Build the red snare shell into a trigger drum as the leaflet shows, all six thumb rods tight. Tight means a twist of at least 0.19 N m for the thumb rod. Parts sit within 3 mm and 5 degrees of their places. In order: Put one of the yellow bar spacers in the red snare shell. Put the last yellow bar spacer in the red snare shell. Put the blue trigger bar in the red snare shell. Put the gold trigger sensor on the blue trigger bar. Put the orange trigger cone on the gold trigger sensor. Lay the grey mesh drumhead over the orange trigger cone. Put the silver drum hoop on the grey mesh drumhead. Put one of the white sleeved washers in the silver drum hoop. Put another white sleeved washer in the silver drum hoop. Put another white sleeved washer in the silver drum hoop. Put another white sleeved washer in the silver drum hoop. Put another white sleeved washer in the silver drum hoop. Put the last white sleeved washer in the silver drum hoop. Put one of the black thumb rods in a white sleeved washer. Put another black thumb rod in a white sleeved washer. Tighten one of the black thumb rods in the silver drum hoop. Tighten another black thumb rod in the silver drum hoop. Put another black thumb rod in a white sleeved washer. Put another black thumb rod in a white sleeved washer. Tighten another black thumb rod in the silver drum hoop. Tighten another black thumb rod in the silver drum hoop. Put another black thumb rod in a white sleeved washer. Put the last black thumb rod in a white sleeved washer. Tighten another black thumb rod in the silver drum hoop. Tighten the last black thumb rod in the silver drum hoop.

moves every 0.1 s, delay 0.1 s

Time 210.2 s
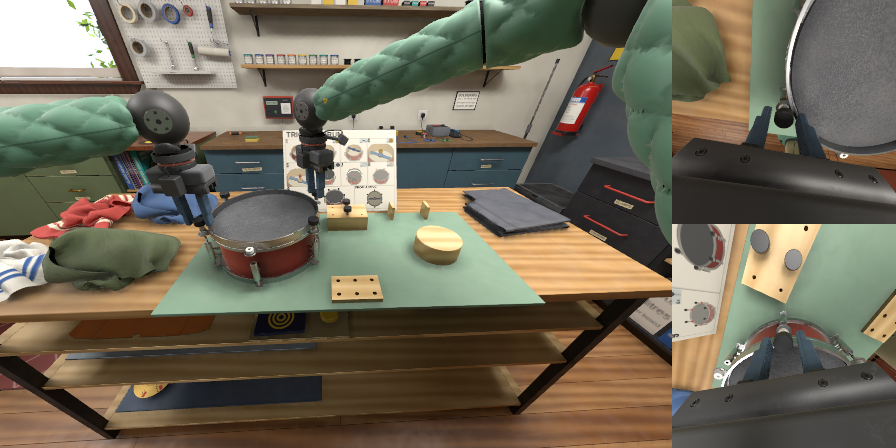C533 R486571400500600500570500428034e588477333 L423571361500600500600500506035e319530290 E501532

R500499499500442500500e510531519 L501499499500442500500e502494502
R501499499500444500500 L501499499499443500500
R501499498500443500500e507528516 L501498499500443500500e503494501
R502499499499442500500 L501498499500442501500
R501498499499442500500 L501498499500442501500e502494502
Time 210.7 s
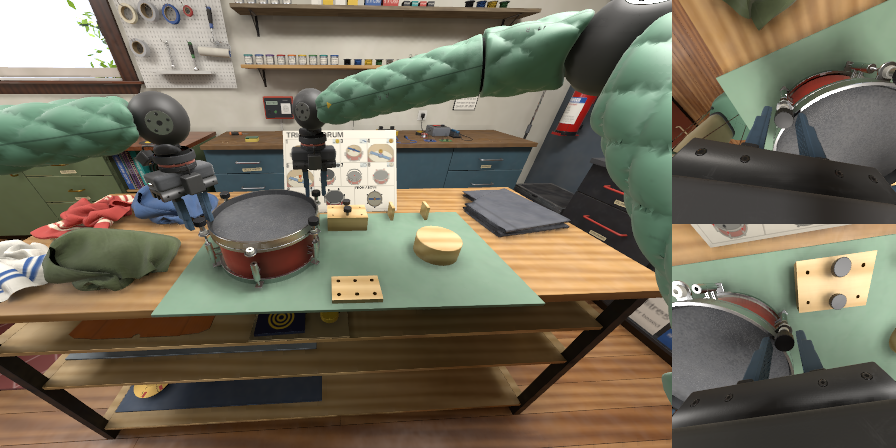C533 R486571399500600500597500524034e596490340 L423571361500600500545500589035e320528289 E501532

R501499499500443501500e503526513 L501498499500443500500
R501499499500444501500 L501498499500444500500
R501498498500443500500 L501498498500443500500e502495502
R501499499500443500500 L501499499500443500500
R501499499500443500500e500524511 L501498499500443500500e502494501
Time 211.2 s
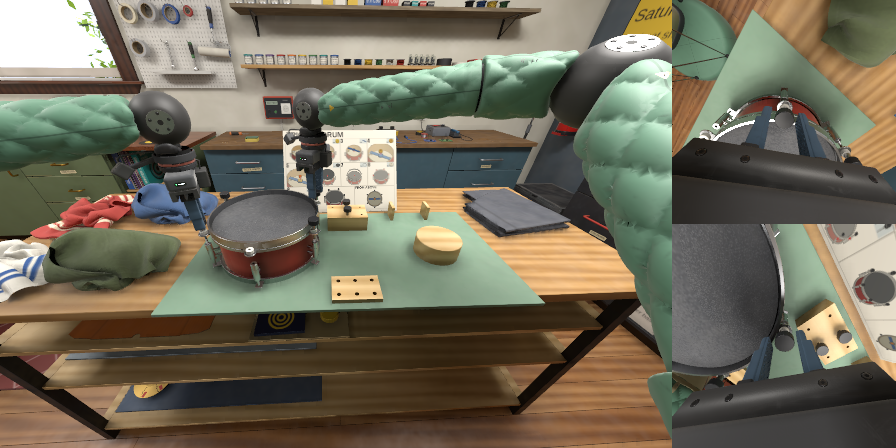C533 R486571399500600500529500596034e600502345 L423571361500600500447500585035e320525288 E501532

R501500499500442501500 L501499499500442500500
R501499499500443500500e498522509 L501498499500443500500e503493502
R501499499500443500500 L501498499500443500500
R500498499500442500500 L501498498500442500500e503493501
R501499498500443500500e498520508 L501499498500442500500
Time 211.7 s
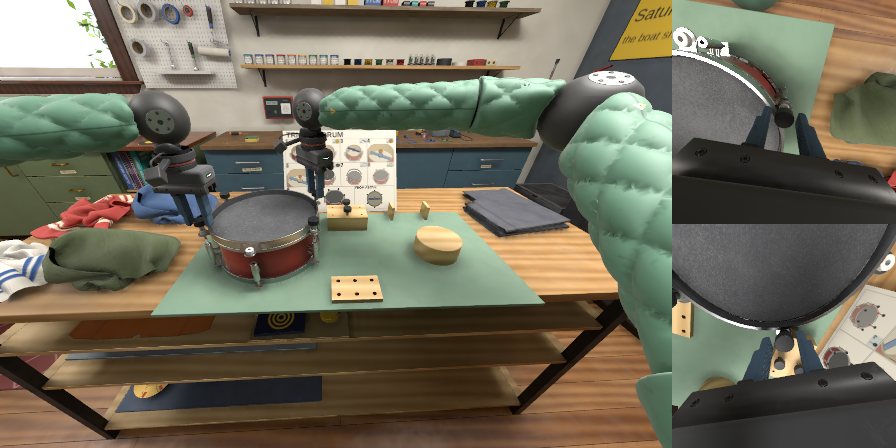C533 R486571400500600500432500574034e602512348 L423571361500600500400500497035e321521287 E501532

R501498499500443500500 L501499499500443500500
R501498499500443500500e497518507 L501498499500443500500e503494502
R501500499500442500500 L501498499500442500500
R501499499500443500500 L501498499500443500500e503492501
R501499499499443500500 L501498499500443500500
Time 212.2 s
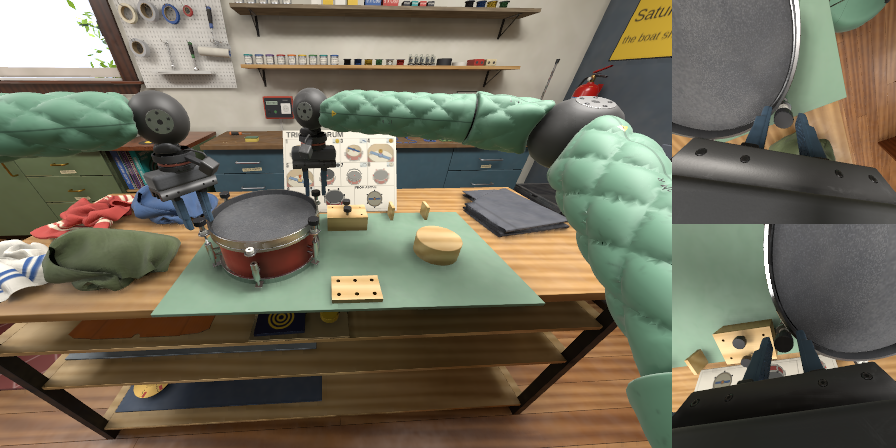C533 R486571399500600500402500479034e603520351 L423571361500600500452500412035e321518286 E501532

R501498499500443500500e495515506 L501498499500443500500e504491502
R501499498500446500466 L501499499500447500466
R501498498500465500500 L501498499500465500500
R501499499500485500500 L501498499500484500500
R500498498500496500500
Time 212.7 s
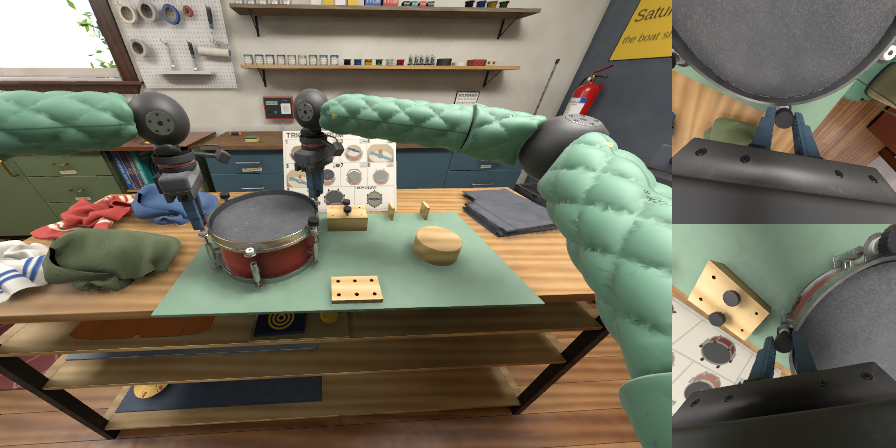C533 R486571399500600500449500414024e603527353 L422571361500600500532500405025e322515284 E501532

hold
hold
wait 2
R500499499500524500500 L501498499500523500500e502501505
R500499499501547500500e495491499 L501498499500546500500
R500499499501558500500 L501498499500557500500
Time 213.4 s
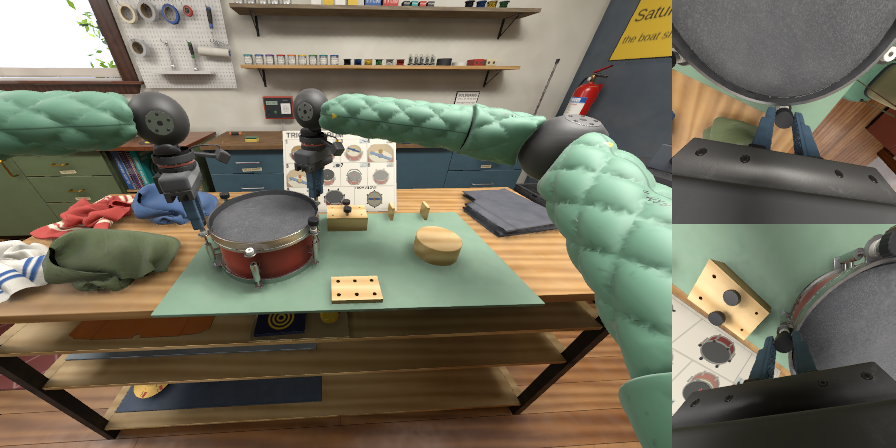C533 R486571399500600500441500419024e603526353 L422571361500600500522500402025e322515284 E501532

R500499499500559500500 L501498499500558500500e500509508
R501499499500558500500 L501498499500558500500
R501499499500558500500e494487498 L501498499500558500500e500507506
R501499499500558500500 L501498499500558500500
R501499499500557499500 L501498498500557500500e500505505
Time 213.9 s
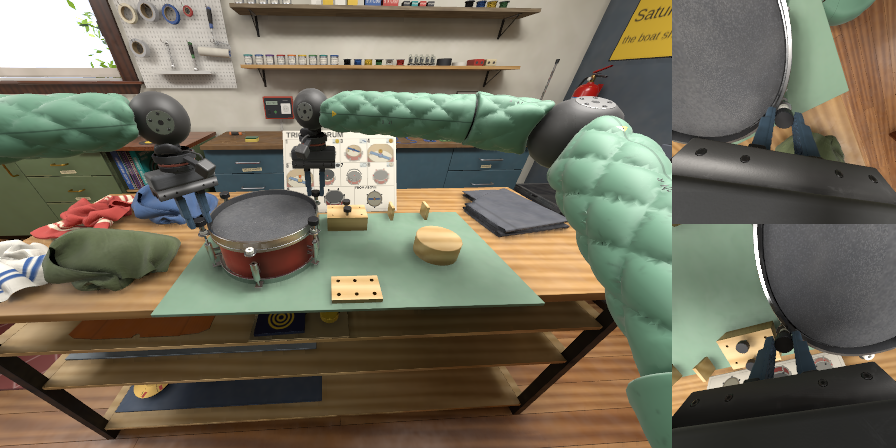C533 R486571399500600500401500510024e603519350 L423571361500600499427500432025e321519286 E501532

R501499499500558499500 L501498499500558499500
R502499499500558499500e494486497 L501498498500558499500
R502499499500558499500 L501498499500558499500
R502498499500558499500 L501498499501558500500e500506505
R502498499500558499500 L501498499501558500500
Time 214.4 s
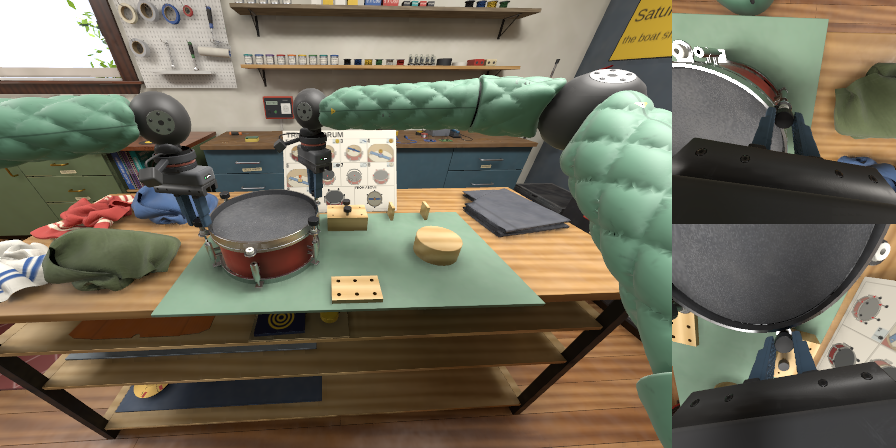C533 R486571400500600500458500591024e602511348 L423571361500600499404500528025e321522288 E501532

R502499499500558499500e490484496 L501498499500558500500e500506504
R502498498500559499500 L501498499500558500500
R502498498500558499500 L501498499500558500500e500505504
R502498498500558499500 L501498499500558500500
R502498498500557499500e487481494 L501498499500557500500
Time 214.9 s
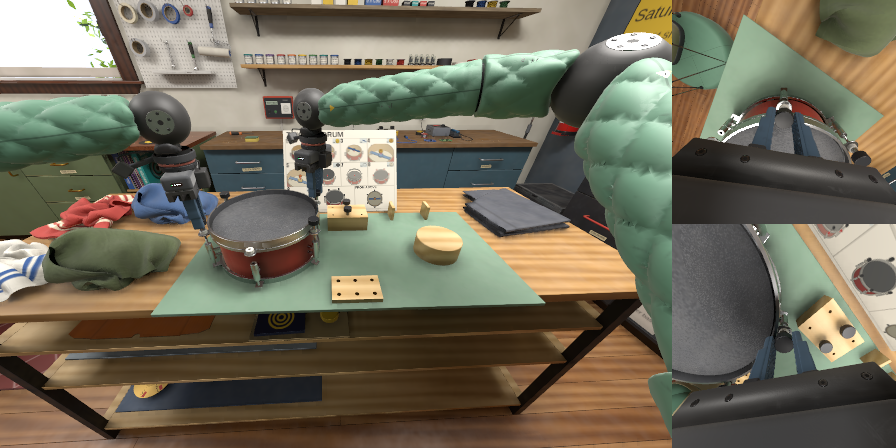C533 R486571400500600500558500582024e600501344 L423571361499600500476500597025e320525288 E501532

R502498498500558499500 L501498499500558500500e500507505
R502498497500558499500 L501498499500558500500
R502498497500557499500 L501498499500557500500e500506504
R501498497500557500500e482480492 L501498499500558500500
R501498497500557500500 L501498499500558500500
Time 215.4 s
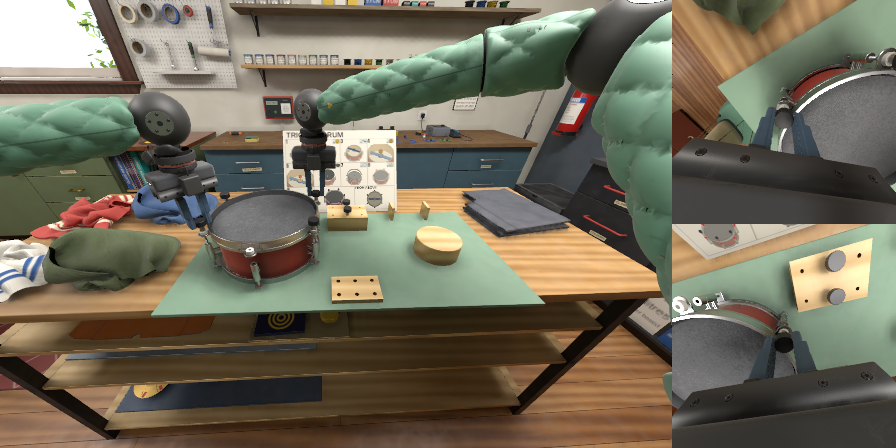C533 R486571400500600500600500491024e595489339 L423571361500600500571500570025e320528289 E501532

R501498497499558500500 L501498499500558500500e500507505
R501498497499558500500 L501498499500558500500
R501498498499558499500e474478490 L501498499500558500500e501505504
R500498498500558499500 L501498499500558500500
R500498498500553499510 L501498498500553500510e501504504
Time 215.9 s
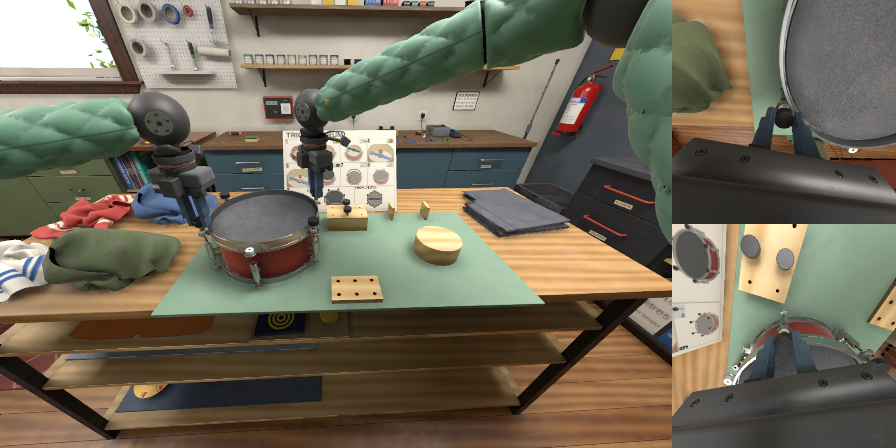C533 R486571400499600500543500410024e587476332 L423571361500600500596500473025e319531290 E501532

R500498498500533500500 L501498498500533500500
R501498498500508500500 L501498499500508500500
R501498499500478500500 L502499500500478500500
R501499500500455500500 L502498500500455500500e501499502
R502500500500445500500 L502498499500445500500
